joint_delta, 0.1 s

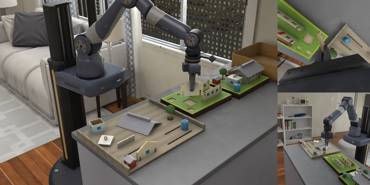R joints -12 52 62 0 66 -32, 611 120 163, 0 0 -100, 69 -72 0, 5. Torso joints 544. Base. Camera 1328 -1075 822, -59 68 -44, 76 64 -3

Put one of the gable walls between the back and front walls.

R447516471500515694495 B500500500
